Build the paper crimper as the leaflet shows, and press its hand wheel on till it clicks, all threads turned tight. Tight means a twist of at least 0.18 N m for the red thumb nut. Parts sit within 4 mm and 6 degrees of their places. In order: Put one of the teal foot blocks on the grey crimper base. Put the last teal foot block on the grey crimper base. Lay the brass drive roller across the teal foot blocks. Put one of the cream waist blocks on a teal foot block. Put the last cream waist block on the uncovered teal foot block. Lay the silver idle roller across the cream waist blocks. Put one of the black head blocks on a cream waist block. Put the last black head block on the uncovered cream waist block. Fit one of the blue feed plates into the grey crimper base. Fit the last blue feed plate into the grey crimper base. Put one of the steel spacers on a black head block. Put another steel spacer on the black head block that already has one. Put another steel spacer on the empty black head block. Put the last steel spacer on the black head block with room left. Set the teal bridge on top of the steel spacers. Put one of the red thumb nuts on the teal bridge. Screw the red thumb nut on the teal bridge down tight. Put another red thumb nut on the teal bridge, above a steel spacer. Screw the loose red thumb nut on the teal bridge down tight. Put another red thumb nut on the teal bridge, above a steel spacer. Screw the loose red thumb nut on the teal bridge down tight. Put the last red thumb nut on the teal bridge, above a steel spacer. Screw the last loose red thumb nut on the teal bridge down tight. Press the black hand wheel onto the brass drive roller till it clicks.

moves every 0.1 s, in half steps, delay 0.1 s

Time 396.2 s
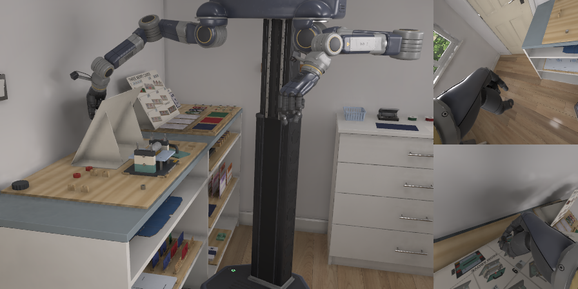C516 R370598706492599491457505590002t515535624i516560625m507545563r490542556l478542551e431509738 L554567562501600500582500557012t515472624i515434626m506456574r490460566l478461559e649516605

R560404431499486498500e508436493
R558404432499486498500e508444493
R558406432499486498500e505470494
R558406432499486498500e497502497
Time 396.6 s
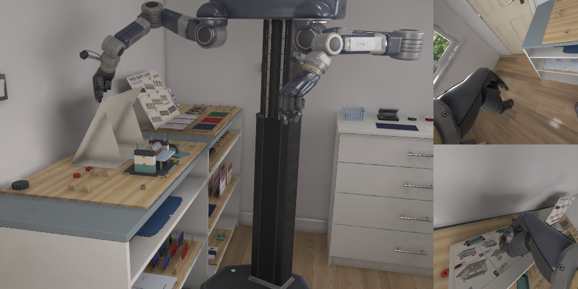C516 R384574689493599491448504585002t515535624i516560625m507545563r490542556l478542551e433495737 L554567562501600500582500557012t515472624i515434625m506456574r490460566l478461559e649516605

R557406434499486498500e491514490
R557412434499484498500e485512479
R558438436499476498500e484508476
R556472439499466498500e485510478
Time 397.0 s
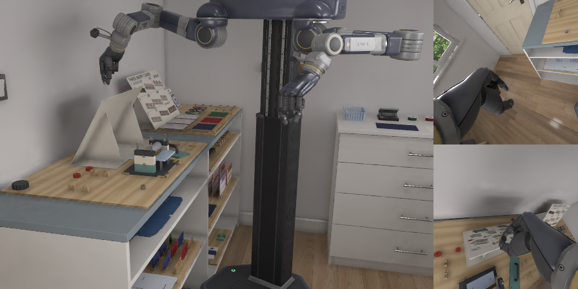C516 R397555675494599490438504578002t515535624i516560625m507545563r490542556l478542551e432496735 L554567562501600500582500557012t515472624i515434625m506456574r490460566l478461559e649516605

R554522444499452498500e489514485
R553564448499440498500e492522494
R552588452497432499500
R552598452498428501500e493562511
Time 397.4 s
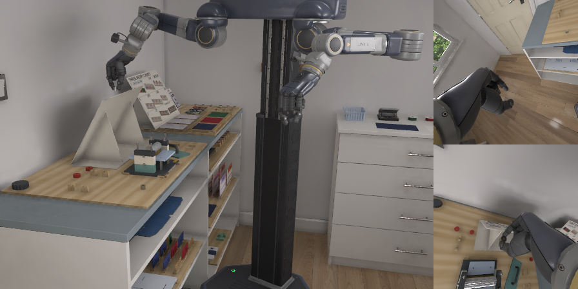C516 R409562662499599489413505549002t515535624i516560625m507545563r490542556l478542551e429498732 L554567562500600500582500557012t515472624i515434625m506456574r490460566l478461559e649516605

R552600452498426501500e495566506
R552600452500428500500e494552500
R550598453500430500500e496546493 Le500498500
R547594454497436499500e495542491
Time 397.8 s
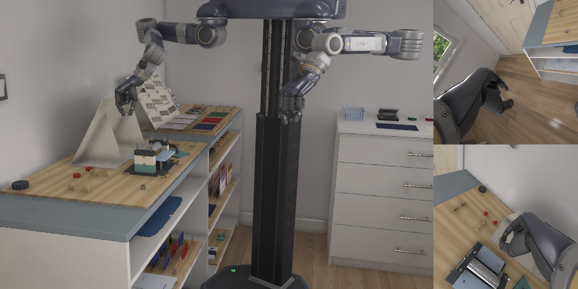C516 R420585651505599491400505496002t515535624i516560625m507545563r490542556l478542551e428511732 L554567562501600500582500557012t515472624i515434626m506456574r490460566l478461559e649516605

R541580462497450499500
R532562473498466501500
R518538484498482501500
R510518493
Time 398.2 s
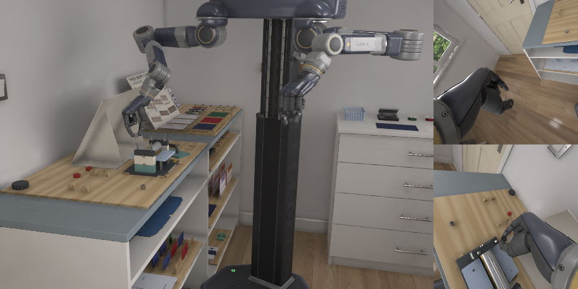C516 R428601644509599492407505463002t515535624i516560625m507545563r490542556l478542551e427520729 L554567562501600500582500557012t515472624i515434625m506456574r490460566l478461559e649516605

R504506499
hold
hold
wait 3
R499500504
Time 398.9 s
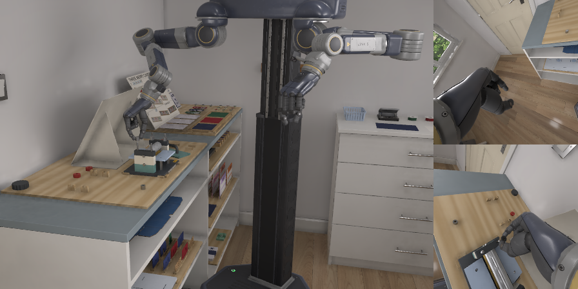C516 R429602643509599492408505462002t515535624i516560625m507545563r490542556l478542551e427522728 L554567562501600500582500557012t515472624i515434625m506456574r490460566l478461559e649516605

hold
hold
hold
R503500501501500502500
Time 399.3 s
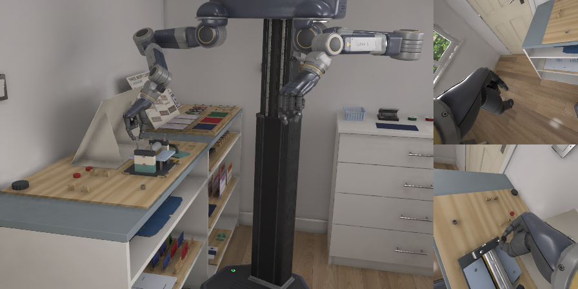C516 R429602643509599492408505462002t515535624i516560625m507545563r490542556l478542551e427522728 L554567562501600500582500557012t515472624i515434625m506456574r490460566l478461559e649516606

R503504501503500501500
R503506501
R501508502
R501510502
